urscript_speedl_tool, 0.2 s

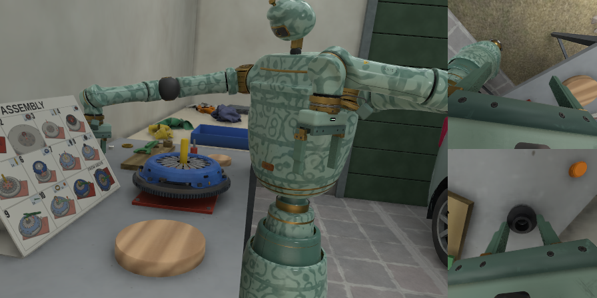R -427 353 1203, 0 100 -2, -82 -1 -58, 53. L 220 195 751, 0 100 -1, -79 -1 -62, 110. Base. Camera 386, 2 23 97, 100 -9 0

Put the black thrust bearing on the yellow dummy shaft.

speedl(in_tool([0.002, 0.000, -0.002, -0.01, 0.01, 0.04]), a=5) # right
rq_move(226) # right
speedl(in_tool([0.000, 0.000, 0.000, 0.00, 0.00, 0.00]), a=5) # left
rq_move(0) # left
set_base([0.000, 0.000, 0.00])
